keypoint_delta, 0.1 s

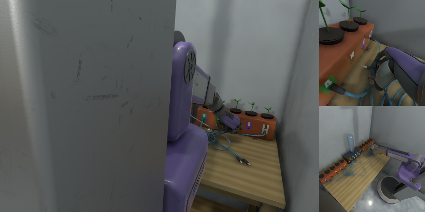R 370 411 957, 14 91 38, 91 3 -42, 0, tips 15 37 105, 20 57 103, 7 32 69, -8 28 63, -17 31 55. Base. Camera 444, 1 30 96, 100 -5 0

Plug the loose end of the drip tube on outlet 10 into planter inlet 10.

R500501504506497505506497503t504514490i501488493m500500500r500500499l501500501 B500500500
